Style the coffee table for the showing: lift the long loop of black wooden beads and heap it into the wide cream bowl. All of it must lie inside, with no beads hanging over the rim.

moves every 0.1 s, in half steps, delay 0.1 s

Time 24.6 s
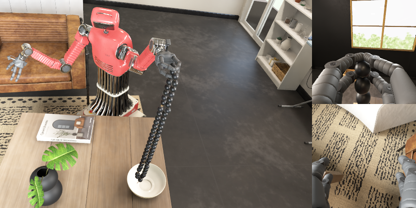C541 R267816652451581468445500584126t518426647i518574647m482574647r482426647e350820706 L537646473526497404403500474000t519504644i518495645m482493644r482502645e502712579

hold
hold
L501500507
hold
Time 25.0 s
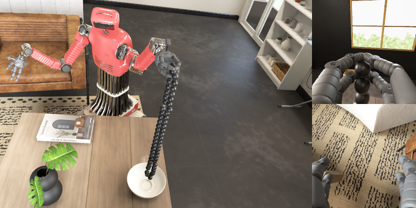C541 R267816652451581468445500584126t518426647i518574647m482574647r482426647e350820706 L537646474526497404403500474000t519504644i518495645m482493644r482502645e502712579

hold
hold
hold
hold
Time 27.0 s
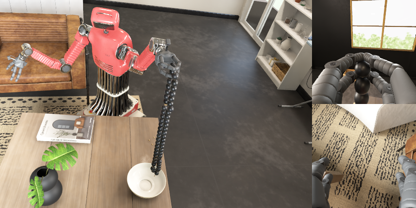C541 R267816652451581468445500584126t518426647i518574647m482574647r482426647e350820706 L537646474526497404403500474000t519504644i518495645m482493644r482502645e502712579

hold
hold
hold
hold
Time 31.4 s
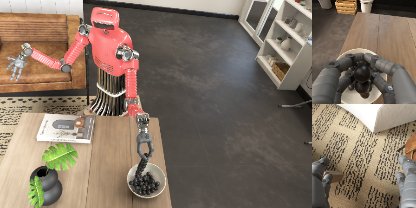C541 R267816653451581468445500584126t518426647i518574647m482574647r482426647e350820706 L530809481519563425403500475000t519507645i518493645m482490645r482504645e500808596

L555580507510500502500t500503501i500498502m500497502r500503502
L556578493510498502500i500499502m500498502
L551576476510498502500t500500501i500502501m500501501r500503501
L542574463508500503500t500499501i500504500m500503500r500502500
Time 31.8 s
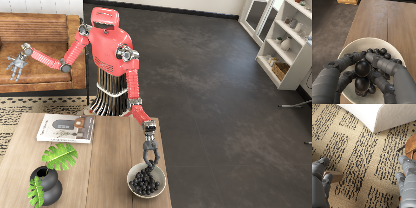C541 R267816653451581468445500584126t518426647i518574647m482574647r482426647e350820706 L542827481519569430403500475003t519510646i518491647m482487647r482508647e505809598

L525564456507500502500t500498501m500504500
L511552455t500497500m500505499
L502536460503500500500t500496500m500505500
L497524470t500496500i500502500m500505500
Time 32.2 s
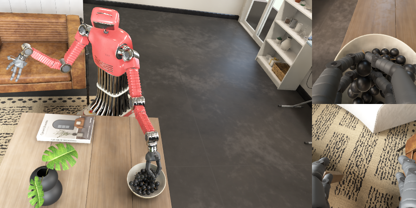C541 R267816653451581468445500584126t518426647i518574647m482574647r482426647e350820706 L547840472518572433403500475000t519508647i518494647m482490647r482510647e509798590

L497512484t500500499i500503499m500501499r500498499
Lt500495497i500511495m500509495r500490496
hold
hold
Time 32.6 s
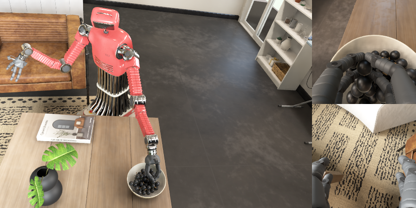C541 R267816653451581468445500584126t518426647i518574647m482574647r482426647e350820706 L546842469518572433403500475000t519508646i518495647m482491646r482511647e510791586

hold
hold
Lt500509500i500492499m500491500r500509500
Lt500516500m500492499r500510500
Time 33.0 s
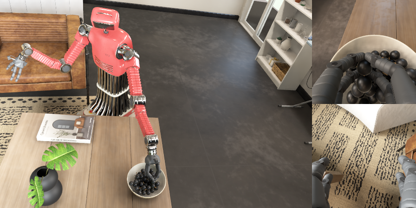C541 R267816653451581468445500584126t518426647i518574647m482574647r482426647e350820706 L546842469517572433403500475000t519508646i518495647m482492646r482510647e510791586

Lt500522503i500488502m500486503r500516504
Lt500525503i500485504m500484504r500518504
Lt500525501i500485503m500484503r500516502
Lt500522498i500487502m500487501r500513500
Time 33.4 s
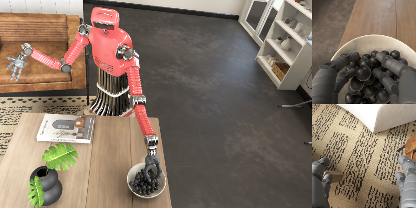C541 R267816653451581468445500584126t518426647i518574647m482574647r482426647e350820706 L546842469518572433403500475037t519535649i518481649m482476649r482528650e510791586

Li500488501m500488500r500511499
Li500488499m500488499r500512498
Li500488499m500488499r500511498
Li500488499m500488498r500512498
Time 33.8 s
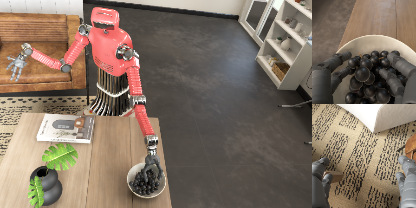C541 R267816653451581468445500584126t518426647i518574647m482574647r482426647e350820706 L546842469518572433403500475070t519552647i518466649m482461649r482542649e510791586

Li500487499m500488498
Li500488498
Li500490498
hold
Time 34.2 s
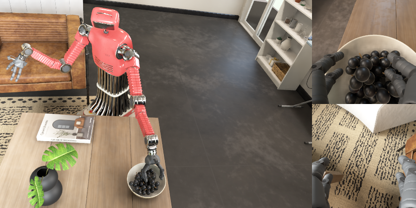C541 R267816653451581468445500584126t518426647i518574647m482574647r482426647e350820706 L546842469518572433403500475084t519552647i518452648m482448647r482552647e510791586

L501502499
L502502496
hold
hold
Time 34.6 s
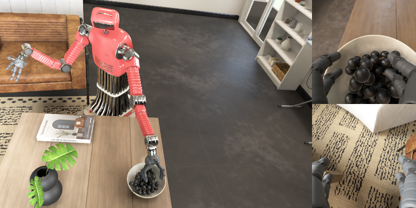C541 R267816653451581468445500584126t518426647i518574647m482574647r482426647e350820706 L546842469518572433403500475088t519552647i518447647m482448647r482552647e510790585

hold
L500482503
L498462510
L496444514
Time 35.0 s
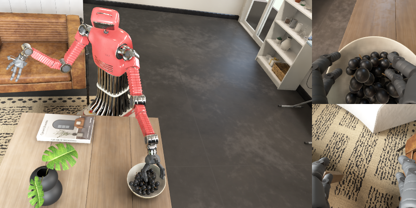C541 R267816653451581468445500584126t518426647i518574647m482574647r482426647e350820706 L546839469518572433403500475088t519552647i518447647m482447647r482552647e510791586

L495434518
L490422525
L484416536e496524517
L476418551
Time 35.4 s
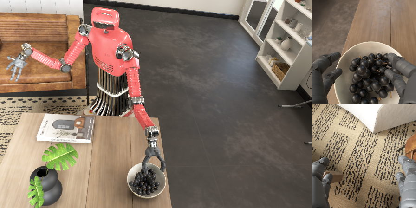C541 R267816653451581468445500584126t518426647i518574647m482574647r482426647e350820706 L544824474518572433403500475089t519552647i518447647m482447647r482552647e508797589

L467428562
L463436566
L463442563
L467452556
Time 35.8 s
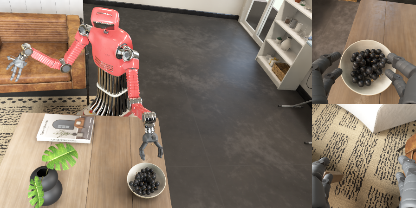C541 R267816653451581468445500584126t518426647i518574647m482574647r482426647e350820706 L537808487518572433403500475089t519552647i518447647m482447647r482552647e505805595

L472460547
L480468537
L484476528
L492488515
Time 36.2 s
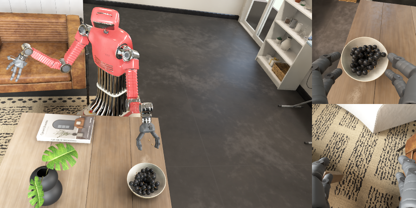C541 R267816653451581468445500584126t518426647i518574647m482574647r482426647e350820706 L531800496518572433403500475089t519552647i518447647m482447647r482552647e502809598

hold
hold
hold
hold
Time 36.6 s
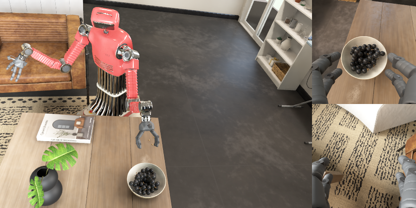C541 R267816653451581468445500584126t518426647i518574647m482574647r482426647e350820706 L531799497518572433403500475089t519552647i518447647m482447647r482552647e502809598

hold
hold
hold
hold
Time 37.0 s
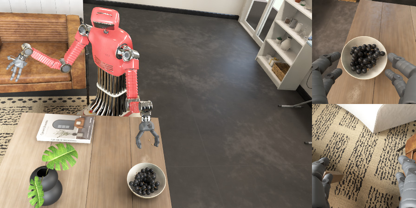C541 R267816653451581468445500584126t518426647i518574647m482574647r482426647e350820706 L531799497518572433403500475089t519552647i518447647m482447647r482552647e502809598

hold
hold
hold
hold
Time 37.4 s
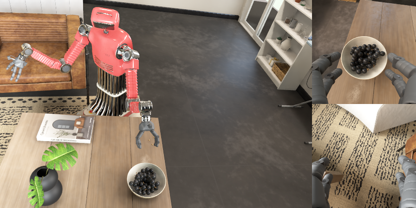C541 R267816653451581468445500584126t518426647i518574647m482574647r482426647e350820706 L531799497518572433403500475089t519552647i518447647m482447647r482552647e502809598

hold
hold
hold
hold
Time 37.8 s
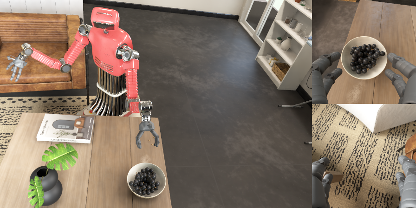C541 R267816653451581468445500584126t518426647i518574647m482574647r482426647e350820706 L531799497518572433403500475089t519552647i518447647m482447647r482552647e502809598

done
